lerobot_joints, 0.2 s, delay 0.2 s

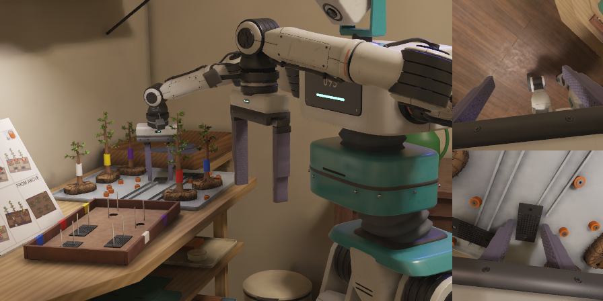R joints 72 92 -99 45 102 -69 -113, 208 -822 20, -6 -14 -99, 91 -42 0, 52. L joints 106 42 -86 109 -74 99 -111, 408 165 231, 0 0 -100, 0 -100 0, 128. Torso joints 362. Base. Camera 1029 1283 559, -44 -88 -20, -89 45 -2
{"right_j1.pos": 72.2, "right_j2.pos": 92.2, "right_j3.pos": -98.7, "right_j4.pos": 44.8, "right_j5.pos": 101.5, "right_j6.pos": -68.6, "right_j7.pos": -113.0, "right_grip.pos": 40, "left_j1.pos": 106.1, "left_j2.pos": 42.0, "left_j3.pos": -86.3, "left_j4.pos": 109.2, "left_j5.pos": -73.9, "left_j6.pos": 99.4, "left_j7.pos": -111.0, "left_grip.pos": 100, "t1.pos": 362.0, "forward.pos": 0.0, "left.pos": 0.0, "turn_left.pos": 0.0}

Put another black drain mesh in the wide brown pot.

{"right_j1.pos": 72.1, "right_j2.pos": 92.1, "right_j3.pos": -98.8, "right_j4.pos": 44.6, "right_j5.pos": 101.7, "right_j6.pos": -68.4, "right_j7.pos": -113.1, "right_grip.pos": 27, "left_j1.pos": 106.1, "left_j2.pos": 42.0, "left_j3.pos": -86.3, "left_j4.pos": 109.2, "left_j5.pos": -73.9, "left_j6.pos": 99.4, "left_j7.pos": -111.0, "left_grip.pos": 100, "t1.pos": 362.0, "forward.pos": -0.1, "left.pos": 0.1, "turn_left.pos": 0.0}
